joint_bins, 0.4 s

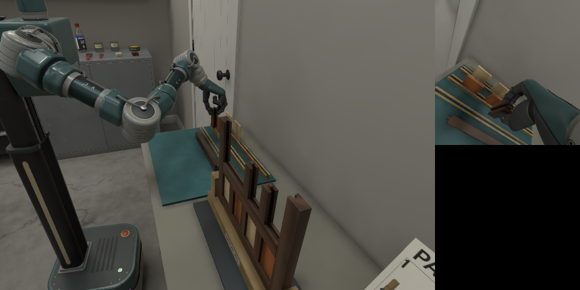R joints 60 23 -62 98 31 -88 49, 600 -3 167, 2 -9 -100, 99 15 0, 15, tips 15 31 124, 23 61 126, 6 61 125, -10 41 57, -22 41 52. Torso joints 746. Base. Camera 425 -944 571, 17 85 -51, 98 -19 1

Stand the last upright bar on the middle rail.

135 164 150 133 158 133 98 1 128 128 128 128 128 128 128 128 128 127 129 127 128 129 127 128 128 128 128
